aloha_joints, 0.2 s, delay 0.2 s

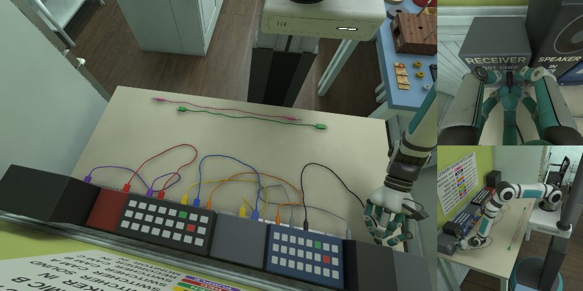R joints -40 70 88 56 -42 122, 671 340 61, 83 -2 -56, -47 -58 -67, 23, tips 0 -28 146, 27 -9 147, 4 8 144, 12 -17 93, -10 -1 144. Torso joints 856. Base. Camera 762 -85 735, -39 -15 -91, -21 97 -7
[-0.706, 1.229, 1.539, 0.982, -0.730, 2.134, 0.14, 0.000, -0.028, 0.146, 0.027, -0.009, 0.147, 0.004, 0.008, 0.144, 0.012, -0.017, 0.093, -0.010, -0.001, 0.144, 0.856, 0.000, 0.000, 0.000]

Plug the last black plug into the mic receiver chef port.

[-0.709, 1.232, 1.542, 0.975, -0.741, 2.147, 0.12, 0.000, -0.028, 0.147, 0.027, -0.009, 0.146, -0.003, -0.001, 0.138, 0.012, -0.017, 0.093, 0.000, 0.002, 0.139, 0.856, 0.000, 0.000, 0.000]
